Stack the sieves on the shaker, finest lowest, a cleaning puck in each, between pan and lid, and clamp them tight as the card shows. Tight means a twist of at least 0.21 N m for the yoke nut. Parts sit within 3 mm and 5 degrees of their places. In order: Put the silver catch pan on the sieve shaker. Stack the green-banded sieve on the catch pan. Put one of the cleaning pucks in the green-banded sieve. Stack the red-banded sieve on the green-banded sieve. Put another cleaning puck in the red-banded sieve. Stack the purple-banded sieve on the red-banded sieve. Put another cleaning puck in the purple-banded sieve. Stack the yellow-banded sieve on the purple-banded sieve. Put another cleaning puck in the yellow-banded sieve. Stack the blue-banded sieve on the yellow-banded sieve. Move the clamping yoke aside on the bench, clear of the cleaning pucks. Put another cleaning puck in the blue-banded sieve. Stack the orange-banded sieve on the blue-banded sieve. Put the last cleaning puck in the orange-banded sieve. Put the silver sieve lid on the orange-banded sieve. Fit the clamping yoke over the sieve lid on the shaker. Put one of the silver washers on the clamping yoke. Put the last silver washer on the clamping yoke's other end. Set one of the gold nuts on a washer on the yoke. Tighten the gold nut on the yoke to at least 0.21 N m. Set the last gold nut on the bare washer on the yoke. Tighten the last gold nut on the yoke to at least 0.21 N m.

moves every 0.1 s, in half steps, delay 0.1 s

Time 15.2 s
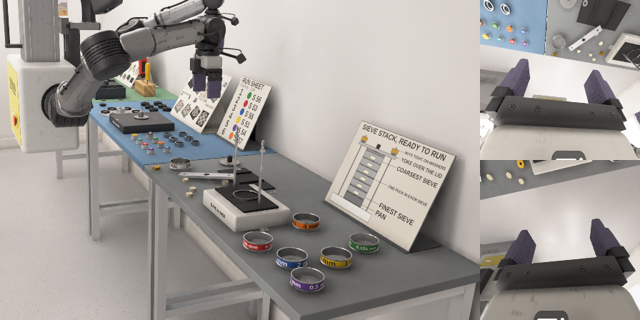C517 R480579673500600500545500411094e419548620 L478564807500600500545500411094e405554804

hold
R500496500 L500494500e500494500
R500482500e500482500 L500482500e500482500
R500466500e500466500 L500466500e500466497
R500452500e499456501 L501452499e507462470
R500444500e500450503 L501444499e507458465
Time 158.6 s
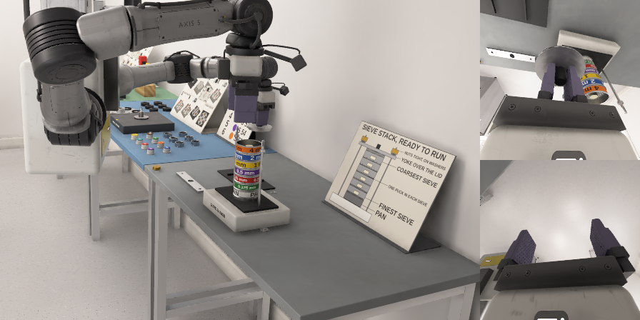C517 R503559521500600500511500401094e428528493 L522611719500600500546500411019e452576763

L489484392
L482490397
L474496402500502500500e535494468
L469500412e528490472
L472504435
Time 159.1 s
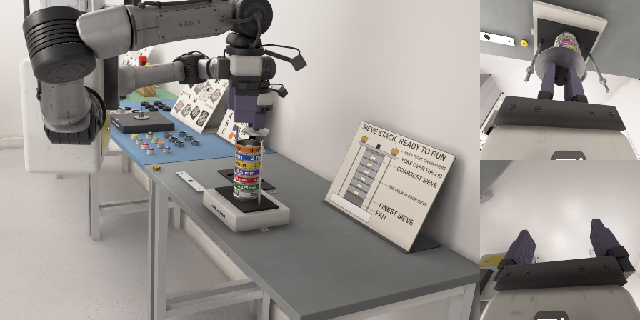C517 R503558521500600500511500401094e428527493 L518608692500600501545501411019e463574753

L478506457
L489500480
L497500494
hold
hold
L500510500
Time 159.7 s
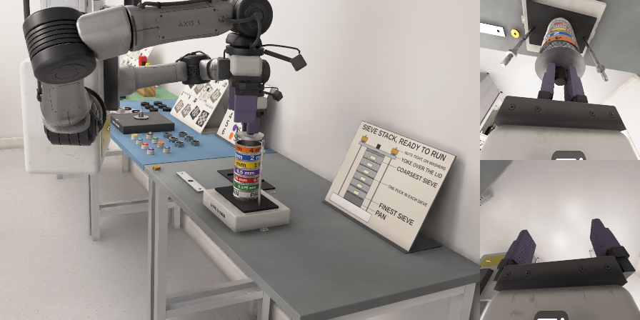C517 R503558521501600500511500401094e428527493 L514609684500600500545500411019e466574750

L499518499
L497522500
L497520500
L499520501
L500516500
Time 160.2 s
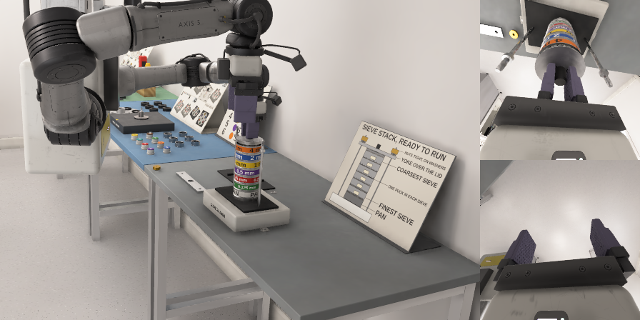C517 R503559521500600500511500401094e428527493 L513613684500600500545500411019e466576750

L500510500
hold
L500502500500500500500
hold
L500502500500500500515
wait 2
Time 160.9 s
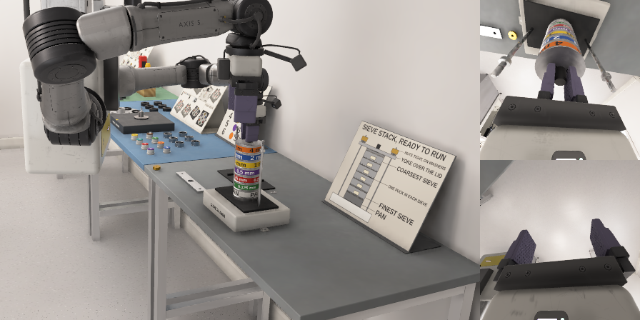C517 R503559521501600500511500401094e428527493 L513615684500600500545500411019e466577750

hold
hold
hold
L500498500
L500484500
L500466500
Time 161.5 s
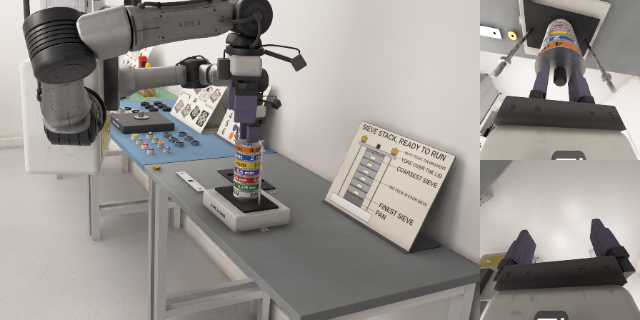C517 R503559521501600500511500401094e428527493 L513616684500600500545500411034e466577750

L496456504500504500500
L489452514500508500516
L472462531500516500500
L457474548500526500500
L447488558500534500500
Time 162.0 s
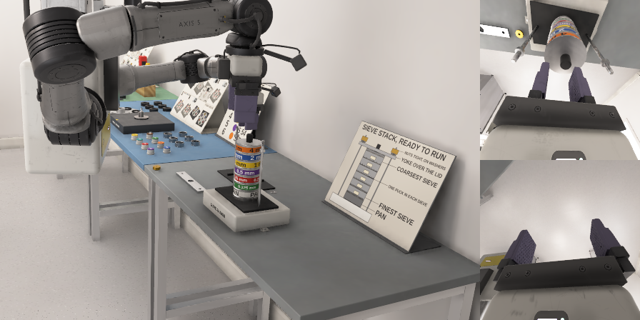C517 R504558521501600500511500401094e428527493 L511605687500600500539500408040e463573753

L445498561500538500500
L445510561500538500500e430506552
L447520561501538501500e431506546
L452532559501538501500
L454540559499538501500
